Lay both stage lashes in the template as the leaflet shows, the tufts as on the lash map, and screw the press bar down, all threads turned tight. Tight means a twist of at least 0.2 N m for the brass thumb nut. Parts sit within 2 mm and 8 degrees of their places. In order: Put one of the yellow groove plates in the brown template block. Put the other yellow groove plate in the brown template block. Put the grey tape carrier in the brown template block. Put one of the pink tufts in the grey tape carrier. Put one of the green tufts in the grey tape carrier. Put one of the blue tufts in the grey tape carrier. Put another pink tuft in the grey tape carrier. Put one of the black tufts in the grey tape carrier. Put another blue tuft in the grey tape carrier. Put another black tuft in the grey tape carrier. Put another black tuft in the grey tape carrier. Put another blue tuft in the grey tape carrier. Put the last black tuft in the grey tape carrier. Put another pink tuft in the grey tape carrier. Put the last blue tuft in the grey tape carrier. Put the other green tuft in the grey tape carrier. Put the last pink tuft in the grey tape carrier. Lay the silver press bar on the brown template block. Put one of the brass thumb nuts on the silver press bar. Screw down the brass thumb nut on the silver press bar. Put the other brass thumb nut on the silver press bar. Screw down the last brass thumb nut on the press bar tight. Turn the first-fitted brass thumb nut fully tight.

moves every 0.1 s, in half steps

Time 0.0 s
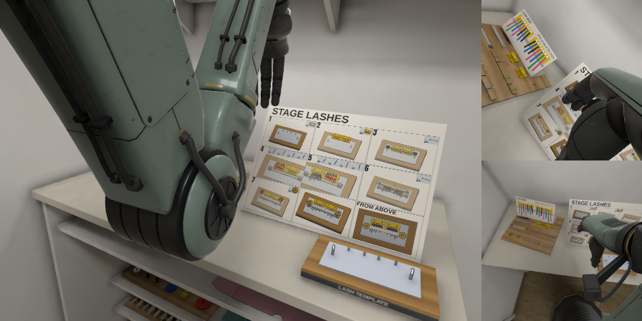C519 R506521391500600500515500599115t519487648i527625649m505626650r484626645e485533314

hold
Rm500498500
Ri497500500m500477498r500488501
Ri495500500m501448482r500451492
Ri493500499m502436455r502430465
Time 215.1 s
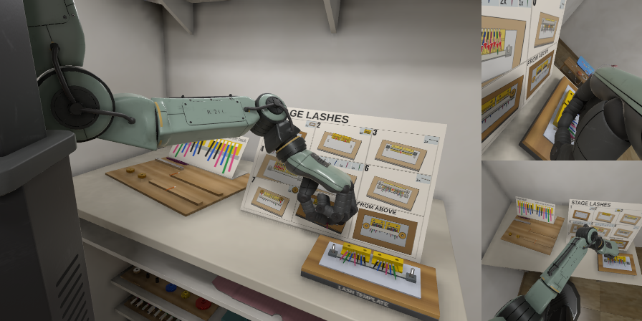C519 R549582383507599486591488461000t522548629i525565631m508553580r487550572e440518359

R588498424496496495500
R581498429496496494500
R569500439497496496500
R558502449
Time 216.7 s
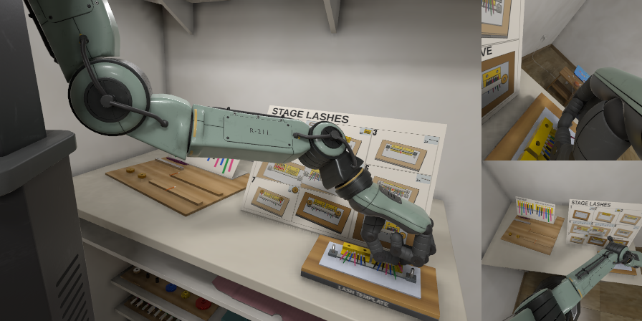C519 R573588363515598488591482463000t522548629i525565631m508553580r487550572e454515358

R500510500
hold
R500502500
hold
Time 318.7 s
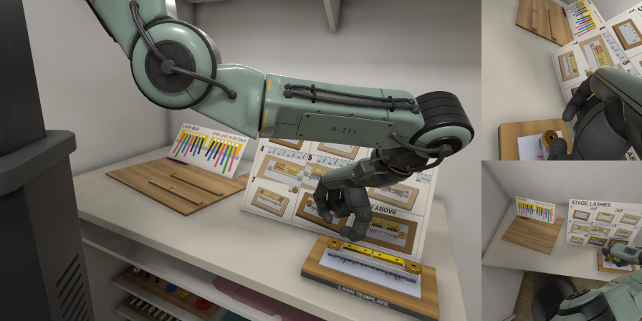C519 R547577374499600502463498593015t522532629i523581630m508552590r487549579e480504350

Rt500497505i499505507m499500505
Rt500485515i500518517m499502523
Rt501470519i503533518m498527548
R500500500t500465513i505534510m500564551
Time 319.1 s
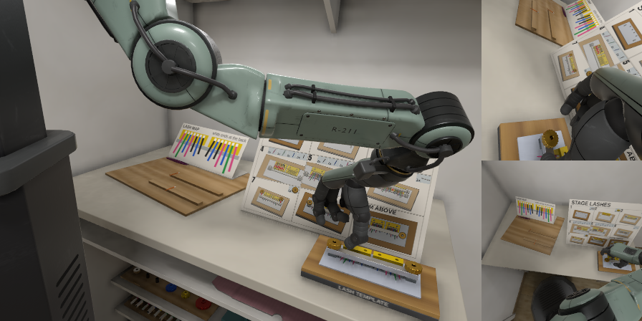C519 R547577375499600502463498593059t523510647i524609650m506566630r487549579e480504350

Rt499471504i506520503m501561533
Rt497484499i505506500m502540511
Ri504504499m501519500
hold
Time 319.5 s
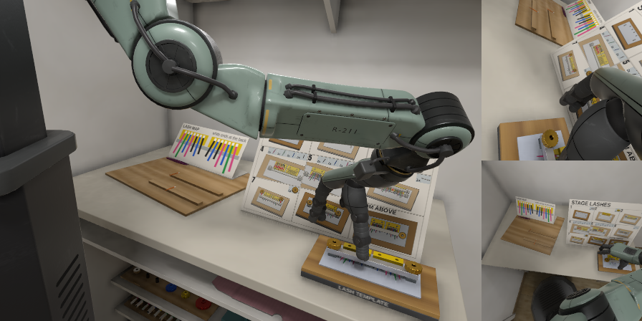C519 R547577375499600502463498593115t520488648i530621650m508622650r487549579e480504350

Rt499499500
hold
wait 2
R497500501501500498500t500508501i500497500m500496500
Rt500511501i500494500m500492500
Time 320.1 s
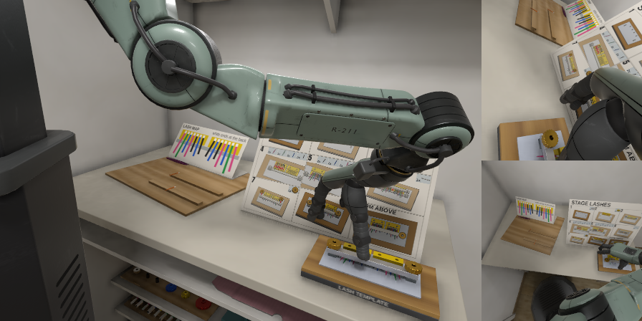C519 R547577375499600502463498593115t520489648i531622650m508624649r487549579e479505350

R498500499t500513501i500492500m500490501
R498502499t500511500i500493499m500489500
Rt500511500i500492499m500489500
R500502500t500510500i500491500m500489500
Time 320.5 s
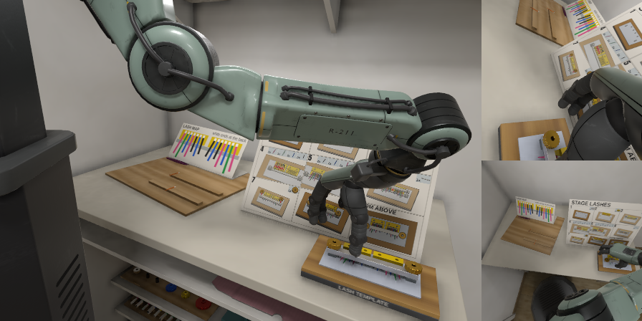C519 R547578375500600502463498593087t520505649i530611650m508611650r487549579e479505350

Rt500511500i500490500m500490500
Rt500511500i500490500m500490500
R500502500t500510500i500489500m501489500
Rt500509500i500489500m501489500
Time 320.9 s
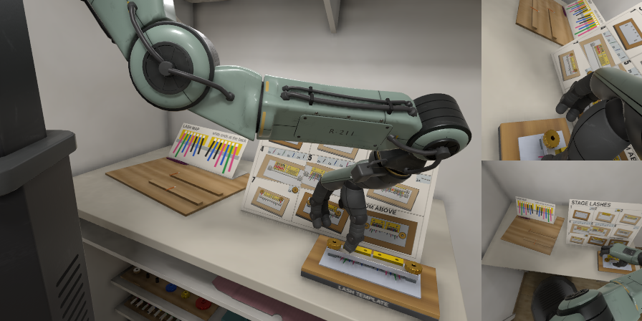C519 R547578375500600502463498593061t520518649i530598650m508597650r487549579e479505350

Rt500508500i500489500m500489500
R500502500t500509500i500489500m500489500
Rt500503500i500494500m500495500
Rt500502500i500495500m500496500
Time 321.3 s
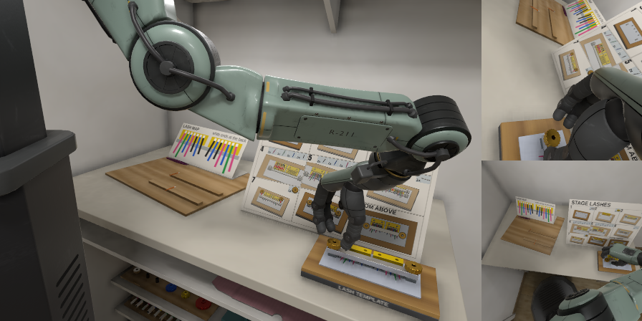C519 R547579375500600502463498593038t520527649i530585650m508584650r487549579e479505350

Ri500498500m500499500
R500502500t500509498i500495499m500495499r500500498
Rt500502500i500499500m500499500r500500501
R500502500t500504499i500498499m500498499r500499500
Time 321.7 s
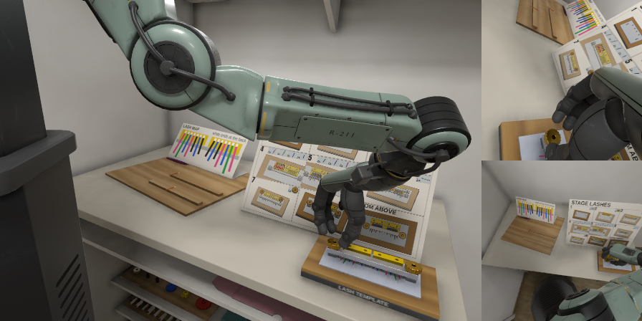C519 R547579375500600502463498593031t520531648i530581650m508581649r487548579e479505349

Rt500498501i500502501m500502501r500500501
R500502500i500501500
hold
Rt500499500
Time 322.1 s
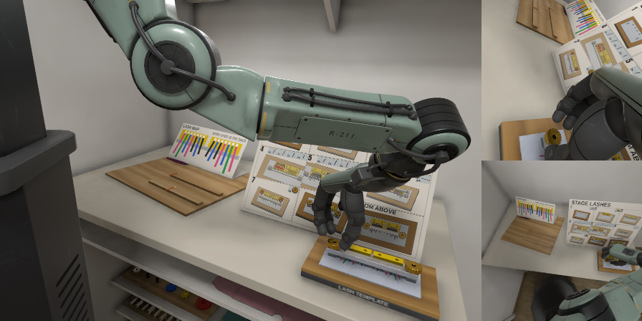C519 R547579375500600502463498593033t520530649i530582650m508583650r487548580e479504349

R500502500
hold
hold
R500502500
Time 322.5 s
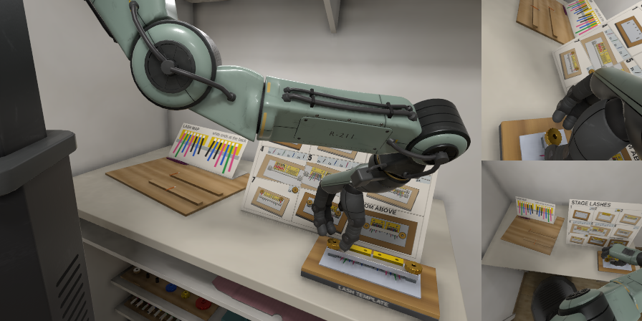C519 R547580375500600502463498593034t520530649i530582650m508583650r487548580e479504350

hold
hold
R500504500
R497508501
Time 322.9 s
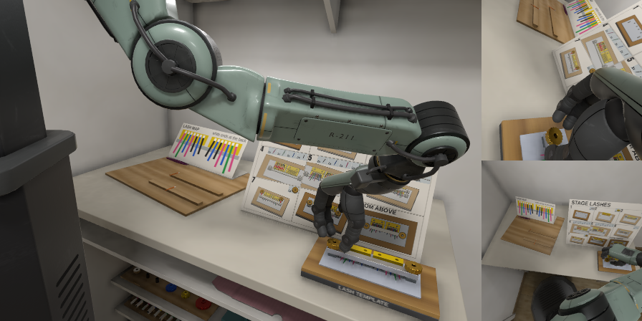C519 R547581375500600502463498593034t520530649i530582650m508583650r487548580e480504349

R497510501
R500510500
R500508500
R500508500
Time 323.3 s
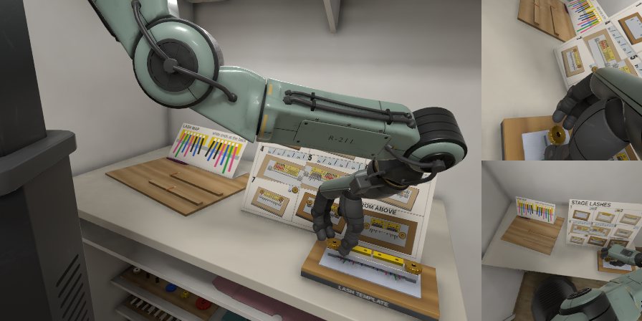C519 R547583375500600502463498593034t520530649i530582650m508583650r487548580e480504350

R498508499
R500504500
R500502500
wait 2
Rt500502500i500499500m500497499
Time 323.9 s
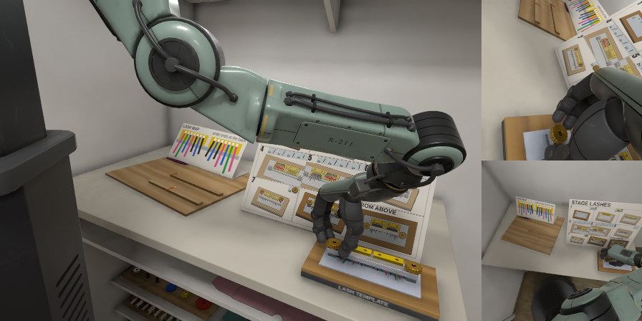C519 R547584375500600502463498593034t520530649i530582650m508583650r487548580e481504349

Rt500505500i500496500m500494499
Rm500494500
Rt500505500i500496500m500496500
Rt500504500i500496500m500495500
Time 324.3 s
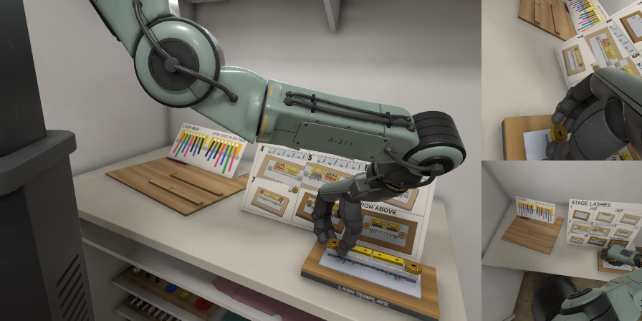C519 R547584375500600502463498593023t520535649i530577650m508576650r487548580e480504349

Rt500504500i500496500m500495500
Rt500499500i500495500m499500500
Ri500495500m500501500
Rt500508498i500498499m500496498
Rt502520494i499493497m500489496r500500497
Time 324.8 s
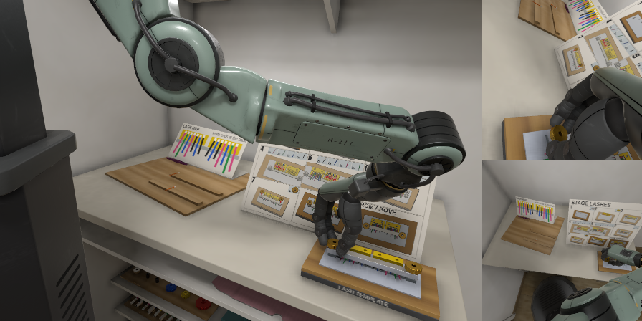C519 R547584375500600502463498593019t519536649i531573650m508575650r487548579e480504350

Rt502522494i498492497m499489496r500500496
Rt502522493i498490497m499489496
Rt502523492m499488495r500500497
Rt503526491i498488496m500487495r500500497
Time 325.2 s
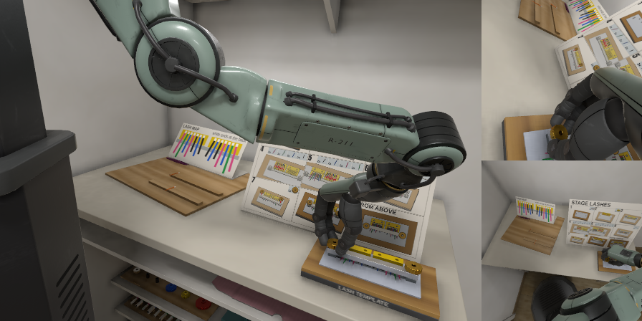C519 R547584375500600502463498593016t519538648i531573650m508574650r487549575e481504349

Rt504529489i498486495m500485493r500500497
Rt504532487i498485494m499484492r500501497
Rr500501497
Rm499484493r500501497
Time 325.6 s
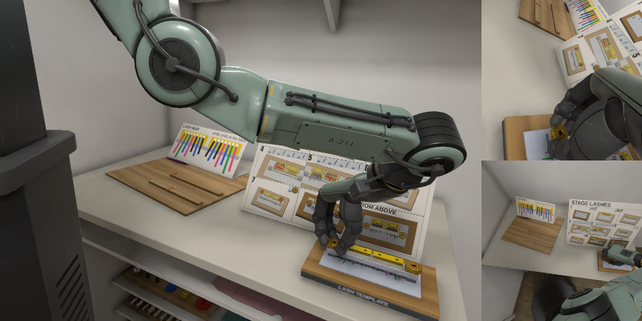C519 R547584374500600502463498593015t519539648i532573649m507572649r487549571e481504349

Rr500501497
hold
hold
Rr500502499
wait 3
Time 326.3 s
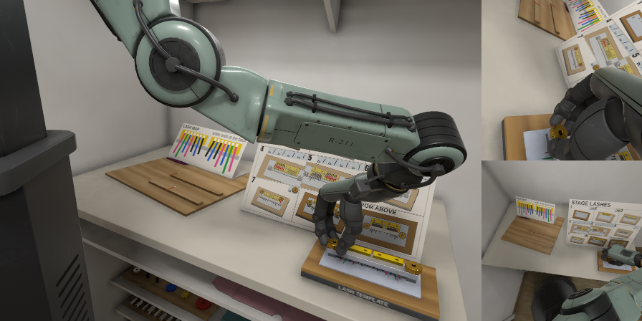C519 R547584375500600502463498593015t519539648i532573649m507572649r487552568e481504349

R497498501500514500500
R497498501500532500500
R497500501500548500500
R497500501500558500500
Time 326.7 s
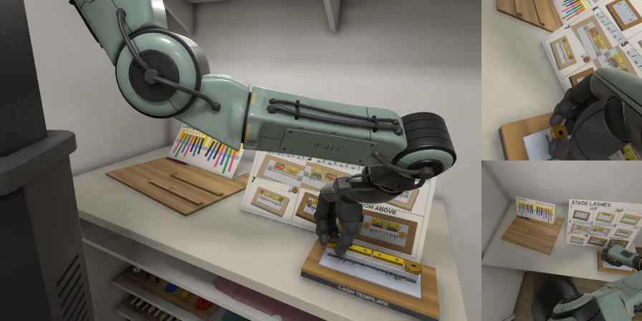C519 R547584374500600502484498599015t517539648i532572649m507573650r487552568e473508349

R499498502500552500500
R502498501501540498500t508531488m500483492
R502500501501522498500
Rt511532488m499482492
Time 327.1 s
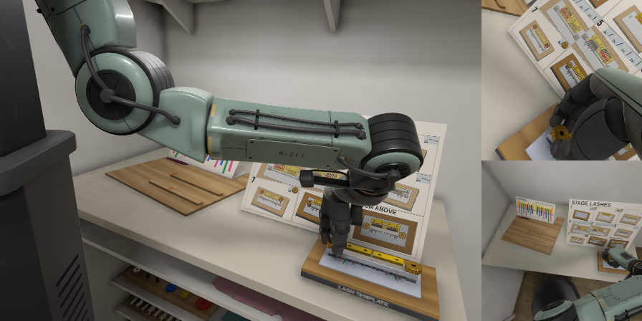C519 R546584375500600502514498599015t515539648i532571649m509574650r487552568e463513348

hold
hold
R502500501500516500500
R502500501500532500500t512532487i496487495
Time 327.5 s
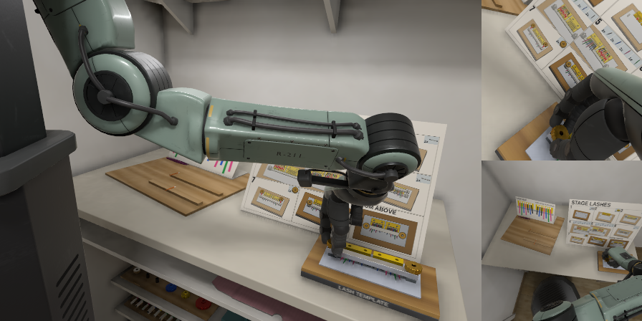C519 R546584375500600502518498598014t516539648i532571649m508574650r487552568e461513349

R500500500498550499500
R500500500498560499500
R500500500500552500500
R501500498500538500500
